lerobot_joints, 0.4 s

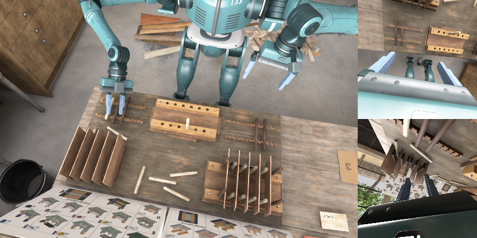R joints 88 70 -94 116 -137 50 24, 561 -298 127, 79 6 -61, -42 77 -47, 36. L joints 126 53 -95 110 -66 93 -122, 412 195 287, 17 -13 -98, -4 -99 13, 110. Torso joints 362. Base. Camera 893 35 874, -43 -11 -90, -24 97 0
{"right_j1.pos": 88.3, "right_j2.pos": 69.8, "right_j3.pos": -94.4, "right_j4.pos": 116.0, "right_j5.pos": -137.1, "right_j6.pos": 50.2, "right_j7.pos": 24.0, "right_grip.pos": 32, "left_j1.pos": 126.2, "left_j2.pos": 52.6, "left_j3.pos": -95.4, "left_j4.pos": 109.7, "left_j5.pos": -65.8, "left_j6.pos": 92.7, "left_j7.pos": -122.5, "left_grip.pos": 100, "t1.pos": 361.9, "forward.pos": 0.0, "left.pos": 0.0, "turn_left.pos": 0.0}

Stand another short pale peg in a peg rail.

{"right_j1.pos": 81.9, "right_j2.pos": 73.1, "right_j3.pos": -91.4, "right_j4.pos": 107.7, "right_j5.pos": -135.1, "right_j6.pos": 39.4, "right_j7.pos": 44.3, "right_grip.pos": 32, "left_j1.pos": 126.2, "left_j2.pos": 52.6, "left_j3.pos": -95.4, "left_j4.pos": 109.7, "left_j5.pos": -65.8, "left_j6.pos": 92.7, "left_j7.pos": -122.5, "left_grip.pos": 100, "t1.pos": 361.8, "forward.pos": 0.0, "left.pos": 0.0, "turn_left.pos": 0.0}
